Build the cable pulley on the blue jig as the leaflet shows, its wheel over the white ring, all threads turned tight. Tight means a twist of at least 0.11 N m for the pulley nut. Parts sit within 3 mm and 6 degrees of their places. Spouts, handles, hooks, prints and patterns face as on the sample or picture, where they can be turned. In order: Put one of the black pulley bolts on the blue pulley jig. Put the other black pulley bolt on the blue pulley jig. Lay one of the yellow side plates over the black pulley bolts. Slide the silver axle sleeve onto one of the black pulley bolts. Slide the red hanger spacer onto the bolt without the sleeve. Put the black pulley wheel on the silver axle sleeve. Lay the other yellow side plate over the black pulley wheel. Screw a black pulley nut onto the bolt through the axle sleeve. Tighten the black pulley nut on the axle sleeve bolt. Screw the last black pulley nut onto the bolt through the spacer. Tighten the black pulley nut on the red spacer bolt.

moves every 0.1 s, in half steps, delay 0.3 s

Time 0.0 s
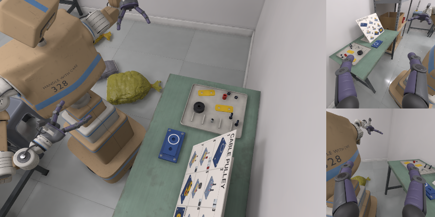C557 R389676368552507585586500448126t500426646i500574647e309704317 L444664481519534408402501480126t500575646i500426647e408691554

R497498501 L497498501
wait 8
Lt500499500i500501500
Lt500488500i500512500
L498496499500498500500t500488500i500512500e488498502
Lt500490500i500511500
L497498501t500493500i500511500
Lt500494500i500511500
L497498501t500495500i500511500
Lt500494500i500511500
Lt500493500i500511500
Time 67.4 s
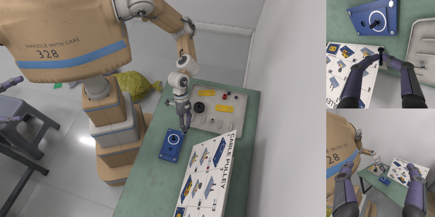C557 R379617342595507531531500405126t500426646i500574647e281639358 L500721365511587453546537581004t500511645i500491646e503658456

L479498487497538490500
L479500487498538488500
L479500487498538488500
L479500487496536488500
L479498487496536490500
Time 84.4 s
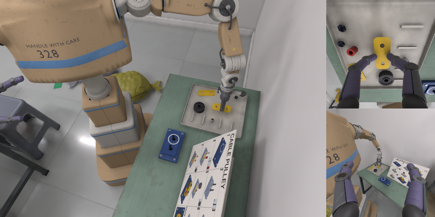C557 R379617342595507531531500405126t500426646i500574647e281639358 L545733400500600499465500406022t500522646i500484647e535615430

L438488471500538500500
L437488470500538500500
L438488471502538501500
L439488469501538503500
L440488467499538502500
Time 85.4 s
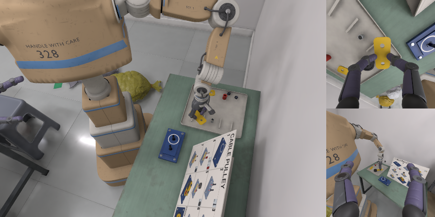C557 R379617342595507531531500405126t500426646i500574647e281639358 L514727384500600500413500451022t500522646i500484647e533619418

L447488455500538500500
L449490456500538500500
L451490455500538500500
L450488454500538500500
L447488450500538500500
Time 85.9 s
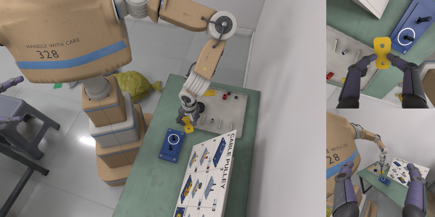C557 R379617342595507531531500405126t500426646i500574647e281640358 L502725374500600500402500480022t500522646i500484647e530621406

L448492453499538502500
L454498458500538500500
L468508468498530499500
L480514481498522499500
L490510494499512502500
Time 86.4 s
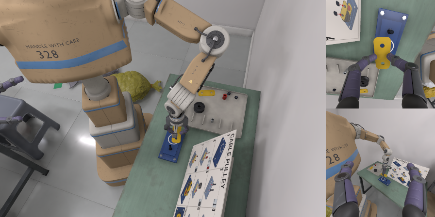C557 R379617342595507531531500405126t500426646i500574647e281640358 L488723359499600500402499518022t500522646i500484647e520624389

L496502499
hold
hold
hold
hold
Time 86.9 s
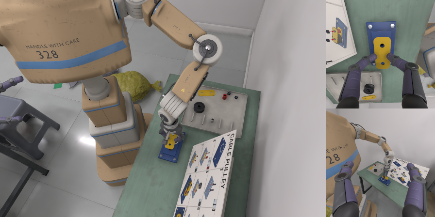C557 R379617342595507531531500405126t500426646i500574647e280640358 L484725355499600500405499532022t500522646i500484647e517625386

hold
L503498503
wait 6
L499498502
L497500501501500498500
L497502501501502498500
L497504501
L499504502
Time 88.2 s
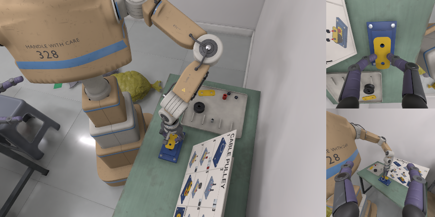C557 R379617342595507531531500405126t500426646i500574647e280640358 L484726355499600500405499531022t500522646i500484647e517625386

L499504502
L500504504
L500504504
L499502502
L499502502
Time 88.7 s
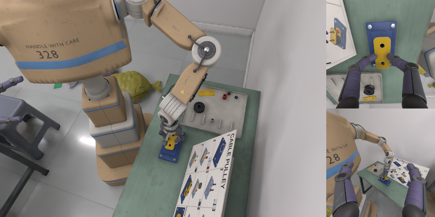C557 R379617342595507531531500405126t500426646i500574647e280640358 L484727355500600500405500532022t500522646i500484647e516626385

L499504502
L501508503
L499508502
L499508502
L499508502
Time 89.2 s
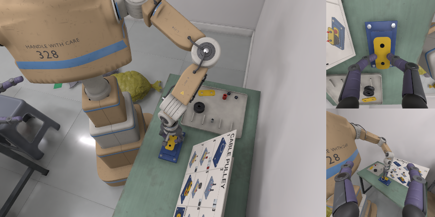C557 R379617342595507531531500405126t500426646i500574647e280640358 L484729355500600500405500532022t500522646i500484647e516628385

L499510502
L499510502
L501508503
L501508503
L499508502
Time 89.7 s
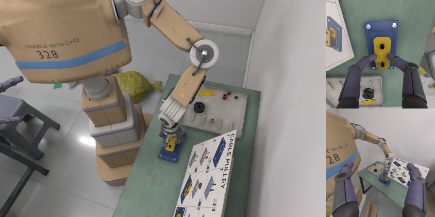C557 R379617342595507531531500405126t500426646i500574647e280640358 L484732355500600501405500532022t500522646i500484647e515629385

L499508502
L499508502
L499508502
L499508502
L499508502t500491497i500513495
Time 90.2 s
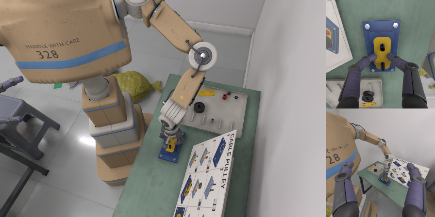C557 R379617342595507531531500405126t500426646i500574647e280640358 L484735355500600501405500532022t500522646i500484647e514631385

L501504503t500496498i500504497
L501502503t500501499i500495499
Lt500503500i500492500
Li500491500
Li500495500
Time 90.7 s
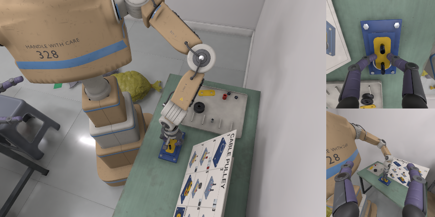C557 R379617342595507531531500405126t500426646i500574647e280640358 L484738355500600500405500532022t500522646i500483647e513632385

Li500498500
L499490502
L501478503501500498500
L505464504498496499500
L510454508496490500500
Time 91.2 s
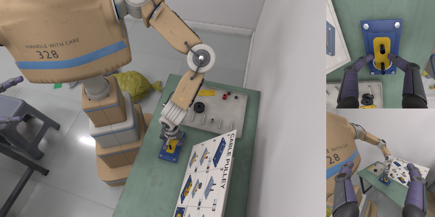C557 R379617342595507531531500405126t500426646i500574647e280640358 L484738355500600500405500532033t500525646i500475646e513632385

L516454515490480503500
L519458516488472504500
L523468518486468503500
L524474520484466502500
L527480524484466502500
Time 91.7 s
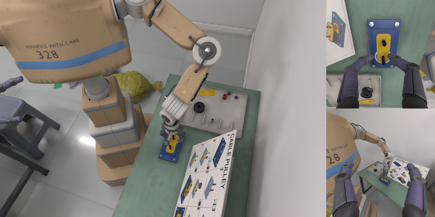C557 R379617342595507531531500405126t500426646i500574647e280640358 L486729357500600496403501522033t500525646i500475647e521626391

L527484524483464500500
L531488525484464498500t500497499i500503499
L533490526484466498500t500494498i500508498
L534494527484466498500t500498500i500503500
L534498529482466497500t500496499i500506499
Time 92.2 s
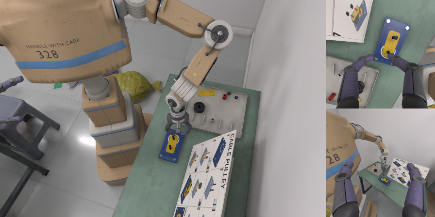C557 R379617342595507531531500405126t500426646i500574647e281640358 L493723362502598482400501491033t500525646i500475647e529624405

L532500528483466495500t500502501i500497501
L532500528485466494500
L533502526486466492500
L533504526486466492500
L532504528486466492500
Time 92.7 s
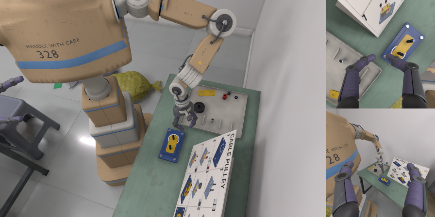C557 R379617342595507531531500405126t500426646i500574647e281640358 L502723368513594470408500461025t500521645i500480646e532623417

L532504528487466490500
L533504526486464488500
L531504525487466488500e496512500
L533504526488466487500e494514493
L533504524488466487500
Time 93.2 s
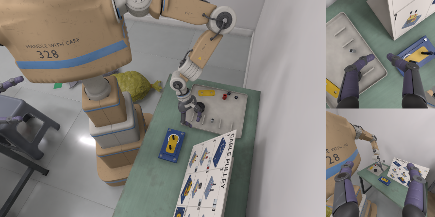C557 R379617342595507531531500405126t500426646i500574647e281640358 L512724375531589466425500434029t500523646i500478646e533625423

L533506526491466485500
L534510527491464485500
L535512525491464485500
L536518523493466484500
L533520520495470485500
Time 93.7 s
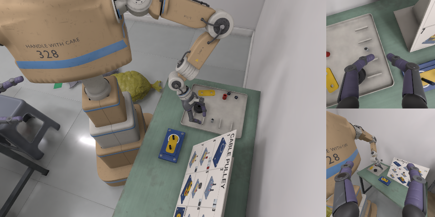C557 R379617342595507531531500405126t500426646i500574647e281639358 L521726381551581470449501414029t500523646i500478646e531630422

L523520513496476488500
L514516508497484492500
hold
hold
hold
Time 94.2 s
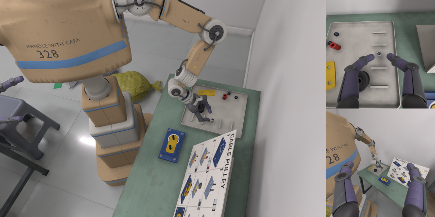C557 R379617342595507531531500405126t500426646i500574647e281639358 L529731386566573482474500404029t500523646i500478646e526640426

hold
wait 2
L506508500
L513518499
L516524498
L513526499t500495500i500504500
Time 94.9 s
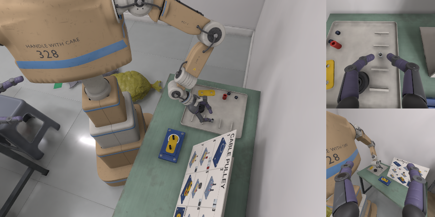C557 R379617342595507531531500405126t500426646i500574647e281639358 L530732386567572483475500403029t500523646i500478646e526640425

L508526501
L504522501t500495500i500504500
L499512502t500495500i500504500
Lt500495500i500504500
Lt500495500i500504500
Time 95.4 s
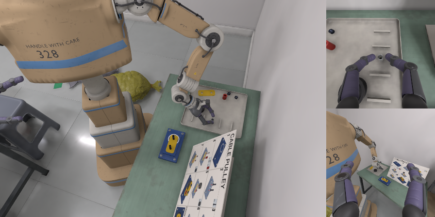C557 R379617342595507531531500405126t500426646i500574647e281639358 L533739386567572483475500403020t500518646i500481646e524642421

Lt500495500i500504500
Lt500495500i500505500
Lt500498499i500504499
Lt500496497i500509496
Lt500492496i500514494
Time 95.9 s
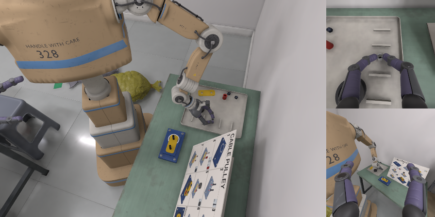C557 R379617342595507531531500405126t500426646i500574647e281639358 L533740385567572483475500403011t500512647i500485647e524642421

Li500512494
Li500512495
hold
L499496502
L496486500
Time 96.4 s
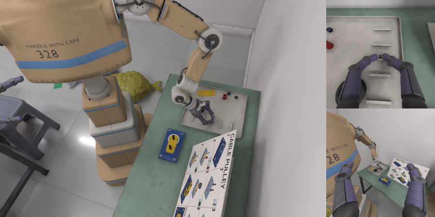C557 R379617342595507531531500405126t500426646i500574647e281639358 L533740386567572483475500403009t500512646i500486646e524642421

L488472497
L468460487500504500500
L446456478500508500500
L423458467500512500500
L406464460501516498500
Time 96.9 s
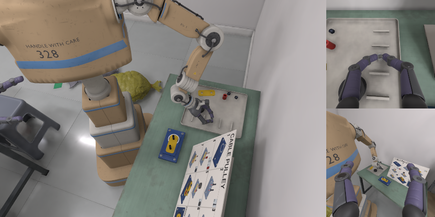C557 R379617342595507531531500405126t500426646i500574647e281639358 L530735384567572482474500403009t500512646i500486646e525641423

L401468458501518498500
L397470456498520499500
L397470456498520499500e461536463
L401470458498520499500e457534461
L410476461500520500500e459532464
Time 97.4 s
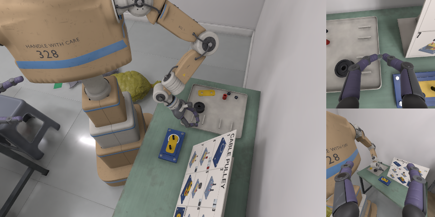C557 R379617342595507531531500405126t500426646i500574647e281639358 L507726373564572473460501408009t500512646i500486646e519650420

L421484466500518500500e460526465
L446500478500514500500e471516471
L470510488500512500500
L486510497
hold
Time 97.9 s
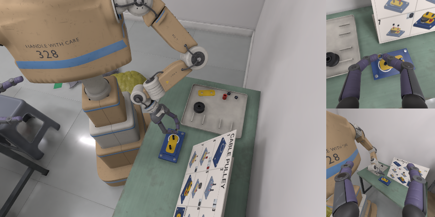C557 R379617342595507531531500405126t500426646i500574647e281639358 L486722363559572463446501416009t500512646i500486646e509657411

hold
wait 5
L501500503
L502502501499500502500
L502504501
L502506501499500502500
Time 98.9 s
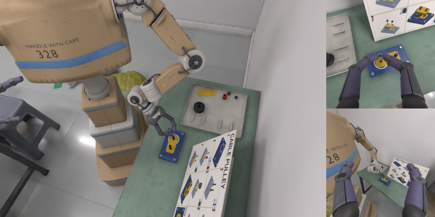C557 R379617342595507531531500405126t500426646i500574647e281639358 L484723363557572461444501417009t500512646i500486646e508657409

L501506503499500502500
L501506503
L501504503
L499504502
L499504502
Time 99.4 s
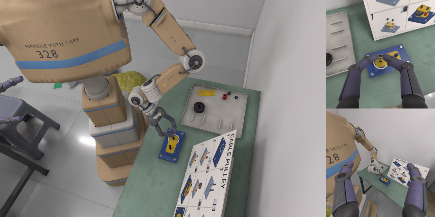C557 R379617342595507531531500405126t500426646i500574647e281639358 L484725363556573461444499417009t500512646i500486646e508657408

L500504500
L501504503
L501506503
L499508502
L499508502
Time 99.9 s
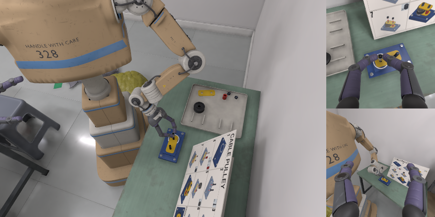C557 R379617342595507531531500405126t500426646i500574647e281639358 L484727362556573461444499417009t500512646i500486646e508657408

L499508502
L501508503
L501508503
L502508501
L499510502
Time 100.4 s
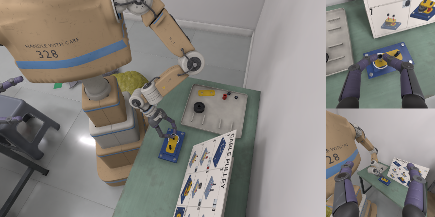C557 R379617342595507531531500405126t500426646i500574647e281639358 L484729362556573461444499417009t500512646i500486646e507657406

L499510502
L501508503
L501508503
L499508502
L499508502
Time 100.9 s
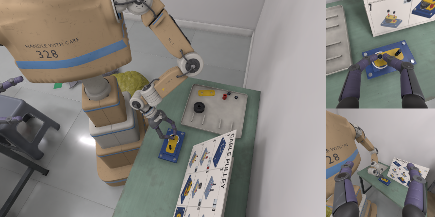C557 R379617342595507531531500405126t500426646i500574647e281639358 L484732362556573461444499417009t500512646i500486646e506657405

L501508503t500495498i500506498
L501506503t500501500i500501500
Lt500502500i500498500
Lt500504500i500496500
Lt500508500i500493500
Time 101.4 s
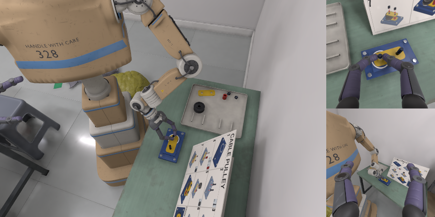C557 R379617342595507531531500405126t500426646i500574647e281639358 L484735363556573461444499417009t500512646i500486646e505657403

Lt500508500
Lt500505500i500497500
hold
L502490501
L503474503
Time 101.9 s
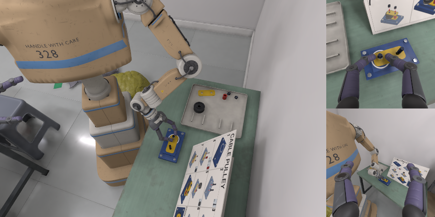C557 R379617342595507531531500405126t500426646i500574647e281639358 L484735363556573461444499417025t500521646i500479646e505657403

L508456507500498500500
L514438514500492500500
L529434525500484500500
L545440538501476498500
L558454549499470497500t500505500i500494500
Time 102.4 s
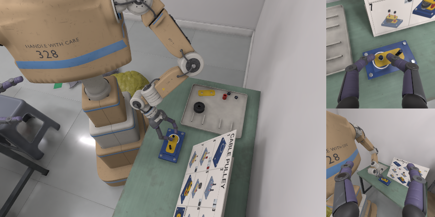C557 R379617342595507531531500405126t500426646i500574647e281639358 L485729363557573462445499417026t500522646i500479646e508657409

L571468559499468497500
L578484564499470497500t500504500
L581496567499470497500e540462544
L581504567499470497500
L582510570499470497500
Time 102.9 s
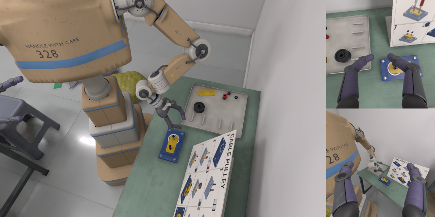C557 R379617342595507531531500405126t500426646i500574647e281639358 L499717375564573476466500406035t500526646i500474646e517652425

L582514570501470498500
L581516567501470498500
L579518566501470498500
L577518566498470499500
L579520566498470499500
